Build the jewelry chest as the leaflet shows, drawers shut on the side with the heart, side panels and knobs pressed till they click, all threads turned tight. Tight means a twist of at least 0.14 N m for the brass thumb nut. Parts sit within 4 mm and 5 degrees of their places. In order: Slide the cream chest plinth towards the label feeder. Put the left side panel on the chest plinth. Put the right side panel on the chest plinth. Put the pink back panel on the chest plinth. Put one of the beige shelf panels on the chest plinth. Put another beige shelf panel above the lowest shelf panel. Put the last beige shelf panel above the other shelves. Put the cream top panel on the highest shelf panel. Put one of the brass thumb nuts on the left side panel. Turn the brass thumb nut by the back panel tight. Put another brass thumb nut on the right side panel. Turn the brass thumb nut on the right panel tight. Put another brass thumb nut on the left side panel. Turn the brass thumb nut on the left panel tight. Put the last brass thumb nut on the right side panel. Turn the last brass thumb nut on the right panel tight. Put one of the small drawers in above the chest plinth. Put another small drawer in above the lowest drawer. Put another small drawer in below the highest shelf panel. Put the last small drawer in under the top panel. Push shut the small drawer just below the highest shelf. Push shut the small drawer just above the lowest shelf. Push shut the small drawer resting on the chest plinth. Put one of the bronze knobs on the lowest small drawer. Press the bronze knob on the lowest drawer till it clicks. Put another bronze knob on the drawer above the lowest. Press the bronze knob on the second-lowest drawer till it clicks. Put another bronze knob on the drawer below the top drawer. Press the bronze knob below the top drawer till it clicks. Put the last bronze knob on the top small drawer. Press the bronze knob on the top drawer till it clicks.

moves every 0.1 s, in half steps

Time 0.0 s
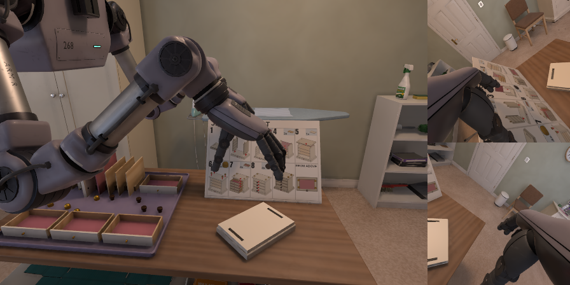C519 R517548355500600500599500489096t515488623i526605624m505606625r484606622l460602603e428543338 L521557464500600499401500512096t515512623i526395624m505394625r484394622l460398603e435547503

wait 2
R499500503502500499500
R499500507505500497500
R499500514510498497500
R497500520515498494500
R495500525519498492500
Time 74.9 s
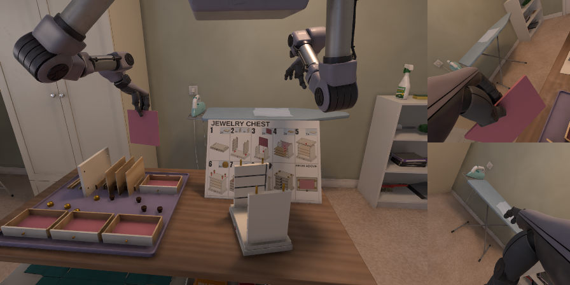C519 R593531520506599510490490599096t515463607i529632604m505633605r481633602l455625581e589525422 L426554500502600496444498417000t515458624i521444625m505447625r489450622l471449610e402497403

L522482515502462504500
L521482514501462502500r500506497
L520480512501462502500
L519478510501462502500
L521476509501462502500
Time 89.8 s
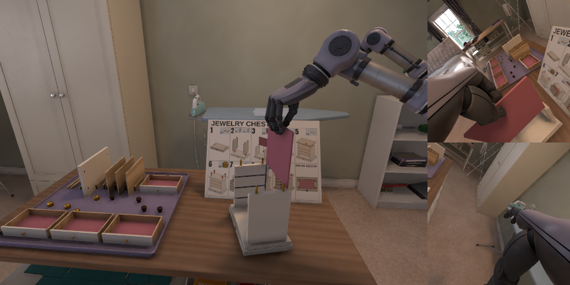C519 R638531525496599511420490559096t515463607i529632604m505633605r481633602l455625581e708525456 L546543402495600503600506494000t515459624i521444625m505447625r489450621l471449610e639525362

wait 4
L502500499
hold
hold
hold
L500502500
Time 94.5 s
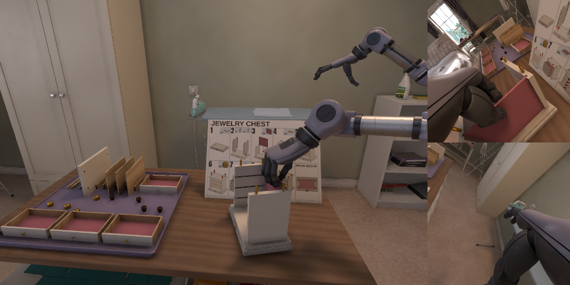C519 R638531525496599511420490559096t515463607i529632604m505633605r481633602l455625581e708525456 L546582402495600503600505494003t515461624i521442626m505445625r489448621l471448610e641525356

Lt500507500i501494499m500493500r499492500l499496500
Lt500507500l498492500
Lt500505500i500497500r499493500l499495500
L500498500l499494500
L500482500l499496500
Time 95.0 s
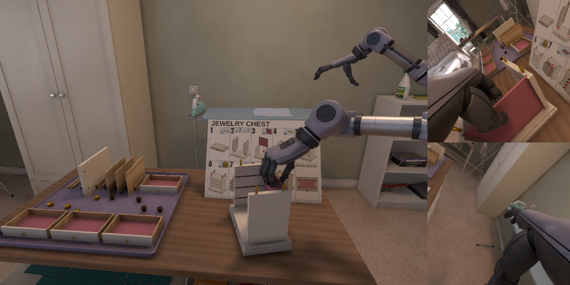C519 R638531525496599511420490559096t515463607i529632604m505633605r481633602l455625581e708525456 L546582402495600503600506494016t515468624i522437625m505438625r488439621l469440609e641525356

L500462500i500501500
L498442501
L491436500499498498500
L462470498498496496500
L432518496498492496500
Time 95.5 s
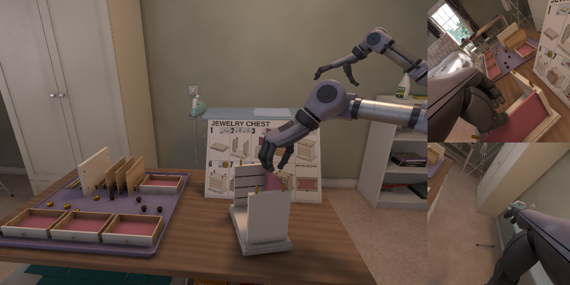C519 R638531526496599511420490559096t515463607i529632604m505633605r481633602l455625581e708525456 L543570402496600503600504495016t515468624i522438625m505438625r488438621l469437609e638525356

L420546486498490496500
L422554478498488496500
L426556467498486496500
L426554463499484498500
L426550456499482498500
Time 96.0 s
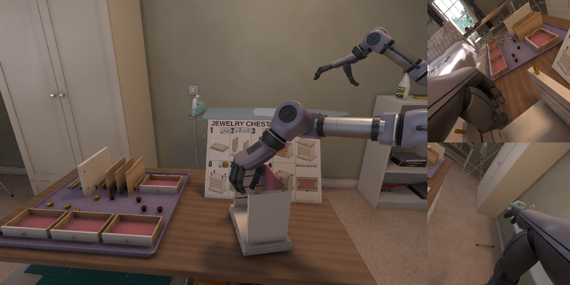C519 R638531525496599511420490559096t515463607i529632604m505633605r481633602l455625581e708525456 L522584396499600501600501507016t515468624i522438625m505438625r488438621l469437609e617525355

L436540457497484499500
L459524470497488499500
L485508490
hold
hold
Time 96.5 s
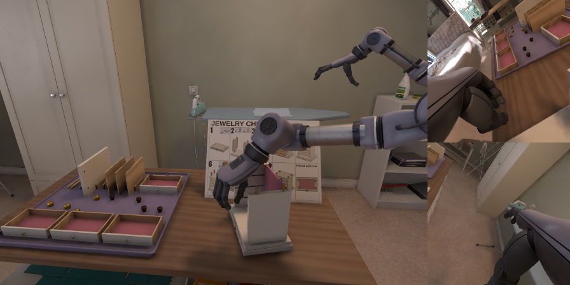C519 R638531525496599511420490559096t515463607i529632604m505633605r481633602l455625581e708525456 L513590390500600500599500515016t515468624i522438625m505438625r488438621l469437609e608523356

hold
hold
hold
L503502501
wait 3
B501501500
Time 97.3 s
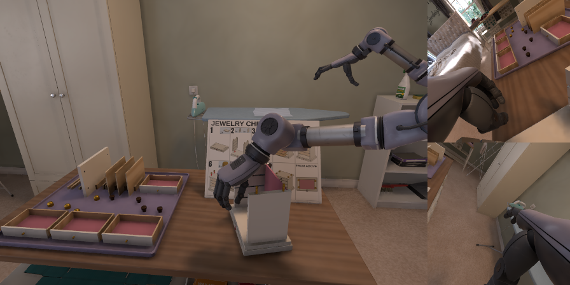C519 R638531525496599511420490559096t515463607i529632604m505633605r481633602l455625581e708525456 L513590390500600500599500515016t515468624i522438625m505438625r488438621l469437609e608523356

B503504497
B507509493
B511516488
B516524483
B521530479
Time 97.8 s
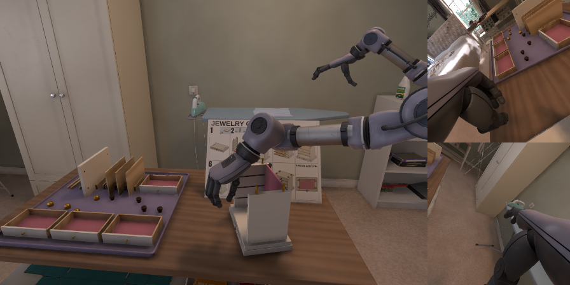C519 R635531525497599511422490562096t515463607i529632604m505633605r481633602l455625581e703525453 L506590393500600500599500512016t515468624i522438625m505438625r488438621l469437609e600523357

B526535475
B530541470
B533545467
B537550464
B540553462
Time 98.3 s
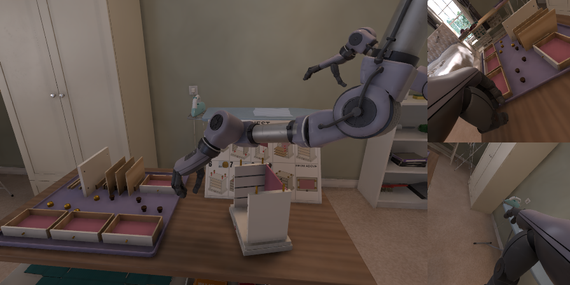C519 R623531523498599512430490570096t515463607i529632604m505633605r481633602l455625581e682525444 L480590407500600499600500501016t515468624i522438625m505438625r488438621l469437609e569523360

B540554461
B542557458
B543558457
B544559457
B544558458
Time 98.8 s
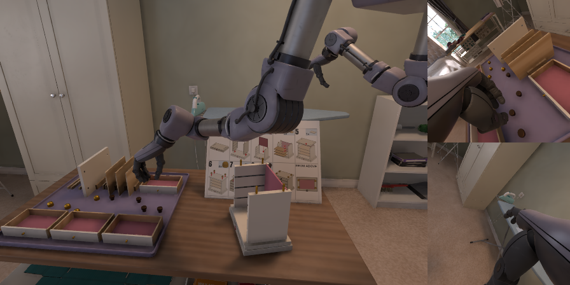C519 R606531522500599512441490580096t515463607i529632604m505633605r481633602l455625581e652525435 L447590429500600499599500485016t515468624i522438625m505438625r488438621l469437609e528523370

B542556460
B540553461
L500500500 B538552462
B535548465
B532543468
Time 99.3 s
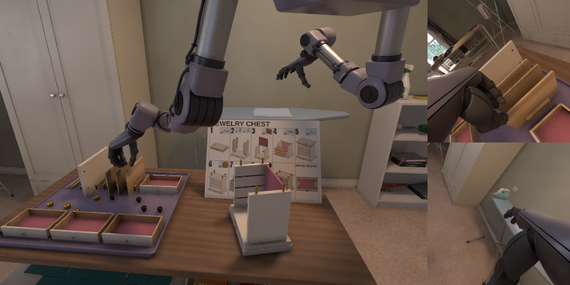C519 R590531525501599512453490588096t515463607i529632604m505633605r481633602l455625581e624525432 L419590455500600500596500472016t515468624i522438625m505438625r488438621l469437609e491523384

B528538472
B524533476
B519527481
B514520485
B510514490
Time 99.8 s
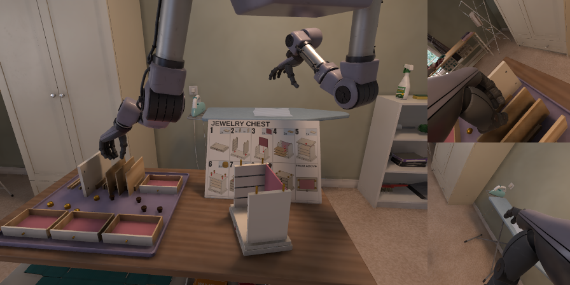C519 R581531527502599512460490591096t515463607i529632604m505633605r481633602l455625581e607525432 L405590472500600500593500464016t515468624i522438625m505438625r488438621l469437609e471523395

hold
hold
hold
hold
hold
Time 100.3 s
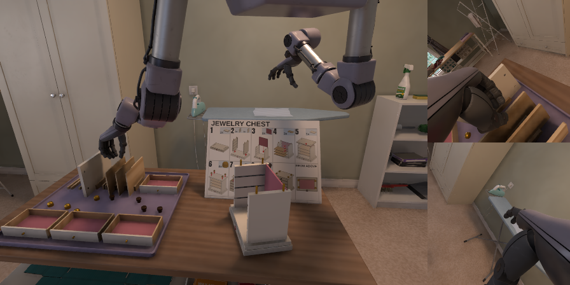C519 R580531527503599512461490592096t515463607i529632604m505633605r481633602l455625581e606525432 L404590473500600500593500463016t515468624i522438625m505438625r488438621l469437609e469523396

hold
L497494486500498500500
L493488474501496502500
L494496472
L495506482
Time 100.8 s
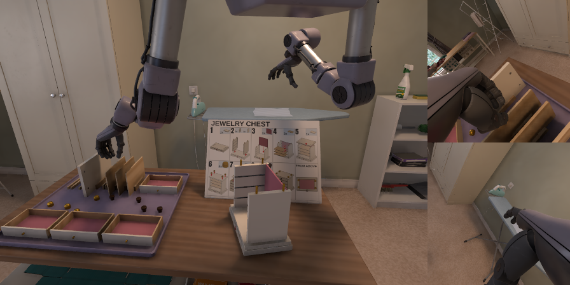C519 R580531527502599512461490592096t515463607i529632604m505633605r481633602l455625581e606525432 L403589469499600500594501465016t515468624i522438625m505438625r488438621l469437609e469523392

L499508494
L499504498
hold
hold
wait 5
L502514499
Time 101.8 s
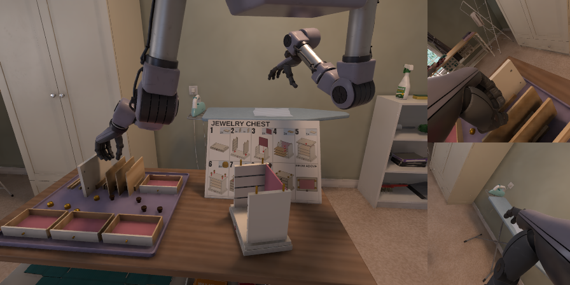C519 R580531527503599512461490592096t515463607i529632604m505633605r481633602l455625581e606525432 L403590468499600500594501465016t515468624i522438625m505438625r488438621l469437609e468523391

L502528499499498498500
L502540499
L500540500500500500500
L500532500
L500520500
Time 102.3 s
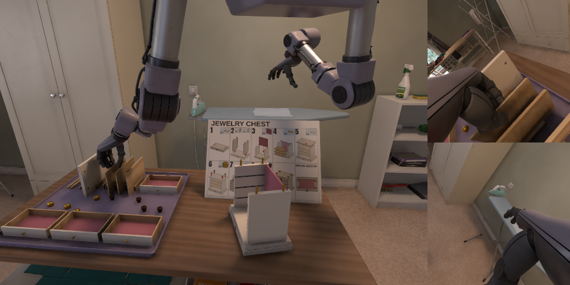C519 R580531527503599512461490592096t515463607i529632604m505633605r481633602l455625581e606525432 L403598468500600500594500465016t515468624i522438625m505438625r488438621l469437609e469523395

hold
L500504500
hold
L500500500
Li500502500m500502500r500501500l501502500
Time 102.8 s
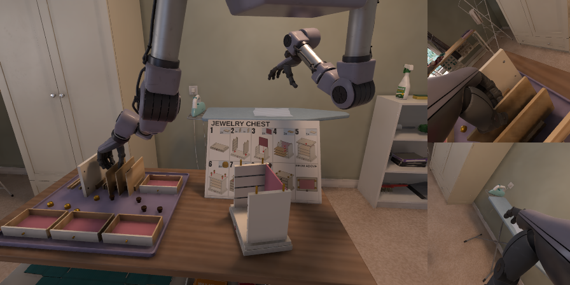C519 R580531527503599512461490592096t515463607i529632604m505633605r481633602l455625581e606525432 L403599468500600500594500465016t515468624i522438625m505438625r488438621l469437609e469523396

Lt500496500i500505500m500505500r500504500l501506500
Lm500505500
Li499505500m500505500r500504500l501506500
Lt500497501i500505500m500505500r500504500l501506500
Lt500497501i499505500m500505500r500504500l501505500
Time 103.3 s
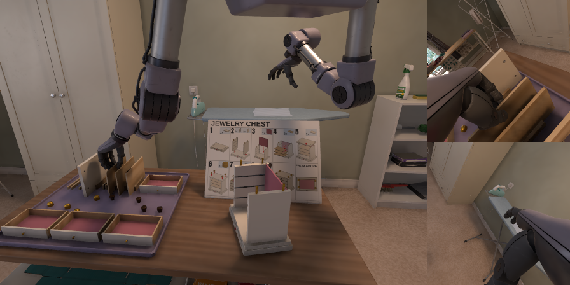C519 R580531527503599512461490592096t515463607i529632604m505633605r481633602l455625581e606525432 L403599468500600500594500465005t515465624i521444626m505445626r488443621l470445610e469523396

Lt500496500i500505500m500505500r500505500
Lt500494498i500504498m500501499r501506500l501503500
Lt502482492i499510495m500503497r501506500l501503500
Lt504471486i499516492m500506496
L500496500t504470485i499518491m500507496
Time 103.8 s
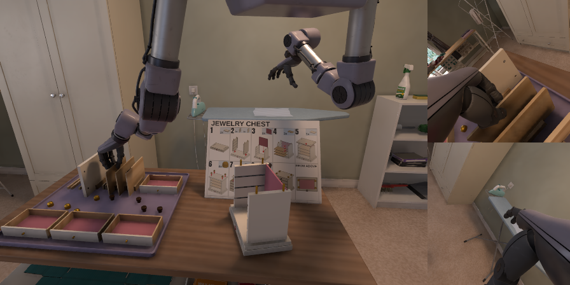C519 R580531527503599512461490592096t515463607i529632604m505633605r481633602l455625581e606525432 L403599468499600500594500465000t515460623i521445626m505448624r489451622l471450610e469523396

L500470500t503472486i498519491m500508496r500505498
L500442500499500498500i498520491
L497414499500498491500l500501500
L498402496500498484500
L509402486500498475500
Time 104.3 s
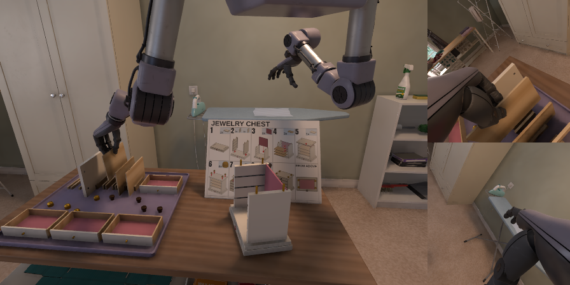C519 R580531527502599512461490592096t515463607i529632604m505633605r481633602l455625581e606525432 L403581467507600500594494467000t515460623i521446626m505449624r489452622l472451610e466522390

L526412472501496468500
L554450457500496466500
L576488448499496464500
L588516444501496463500
L586526445502496465500
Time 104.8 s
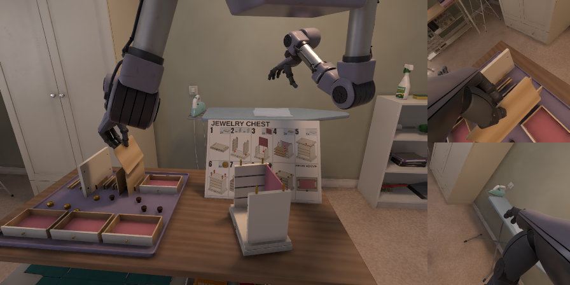C519 R580531527502599511461490592096t515463607i529632604m505633605r481633602l455625581e606525432 L421573455536593502589466470000t515460623i521446626m505449624r489452622l472451610e461520374

L585532443500496466500
L585534443499494464500
L581536443501494463500
L581538440501496463500
L582540438501494463500
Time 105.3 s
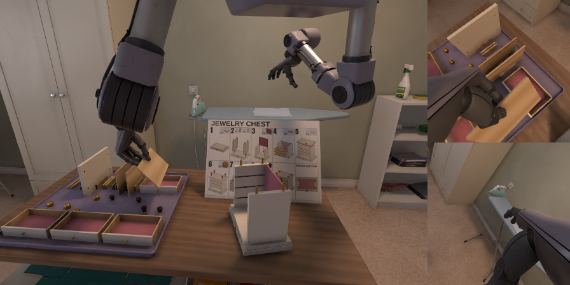C519 R580531527502599511461490592096t515463607i529632604m505633605r481633602l455625581e606525432 L442581442560580504577443473000t515460623i521446626m505449624r489452622l472451610e465516357

L580540437502494465500
L576542434502494465500
L572544432501494463500
L570544431501494463500
L569544426501494463500t503473487m500507497r500505497
